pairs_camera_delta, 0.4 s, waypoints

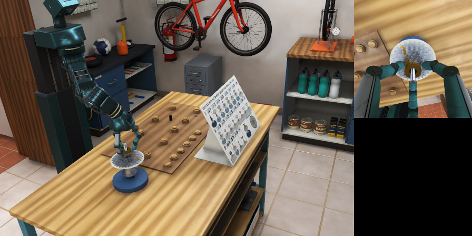R -206 120 1318, 7 89 44, -97 16 -17, 47, tips 0 -32 153, 28 16 152, -27 16 153. Base. Camera 849, -7 -89 -45

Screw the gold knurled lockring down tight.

position x=+0 y=+0 z=+0 rotation rx=+0.1 ry=+0.4 rz=+0.1 grip=-27 thumb thumb_x=+0 thumb_y=+15 thumb_z=-4 index index_x=-18 index_y=-10 index_z=-5 middle middle_x=+16 middle_y=-9 middle_z=-5
